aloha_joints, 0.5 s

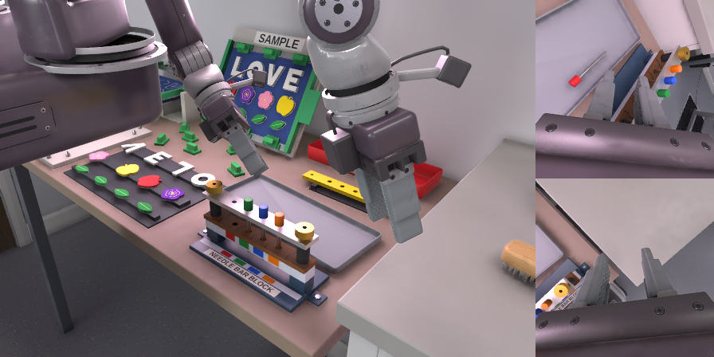R joints 57 14 42 124 -1 -19 154, 227 -441 983, 19 -28 -94, -52 -84 15, 42. L joints -31 28 83 51 -79 -42 -111, 333 -144 902, -4 -74 -67, -73 -44 53, 28. Torso joints 826. Base. Camera -152 -597 1239, 66 58 -48, 66 -75 1
[-0.534, 0.496, 1.453, 0.882, -1.382, -0.737, -1.940, 0.30, 0.989, 0.246, 0.725, 2.166, -0.016, -0.340, 2.696, 0.45, 0.826, 0.000, 0.000, 0.000]

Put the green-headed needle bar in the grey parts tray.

[-0.706, 0.337, 1.203, 1.329, -1.209, -0.590, -0.938, 0.30, 0.988, 0.245, 0.726, 2.167, -0.016, -0.343, 2.697, 0.45, 0.826, 0.000, 0.000, 0.000]
